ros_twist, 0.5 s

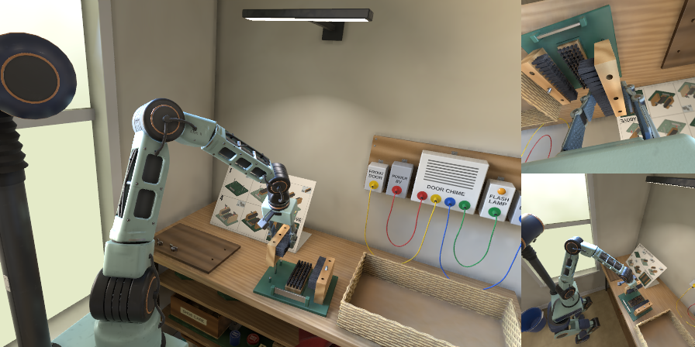R 542 -169 935, 44 0 -90, 0 100 0, 53. Base. Camera -382 -436 1481, 88 35 -32, 39 -92 8

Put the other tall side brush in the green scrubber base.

twist: {linear: {x: 0.000, y: 0.000, z: -0.068}, angular: {x: 0.00, y: 0.00, z: 0.00}}
gripper: {position: 0.042}
cmd_vel: {linear: {x: 0.000, y: 0.000}, angular: {z: 0.000}}
